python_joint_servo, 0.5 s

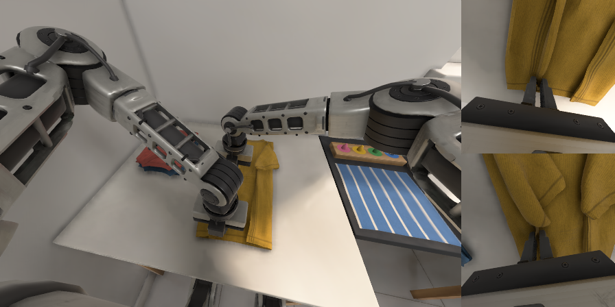R joints 93 -2 -113 73 -79 67 -107, 449 65 16, 0 5 -100, -2 -100 -5, 8. L joints 102 18 -122 129 82 -64 109, 264 65 16, 0 5 -100, -2 -100 -5, 10. Torso joints 303. Base. Camera 120 14 439, 70 12 -70, 17 -99 0
right.servo_j([1.624, -0.027, -1.970, 1.274, -1.378, 1.161, -1.870])
right.gripper.move(0.008)
left.servo_j([1.780, 0.311, -2.123, 2.257, 1.433, -1.115, 1.904])
left.gripper.move(0.010)
torso.move(0.303)
base.move(0.000, 0.000, 0.000)

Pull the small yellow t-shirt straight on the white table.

right.servo_j([1.620, -0.037, -1.969, 1.260, -1.378, 1.163, -1.872])
right.gripper.move(0.012)
left.servo_j([1.782, 0.323, -2.129, 2.264, 1.428, -1.113, 1.900])
left.gripper.move(0.012)
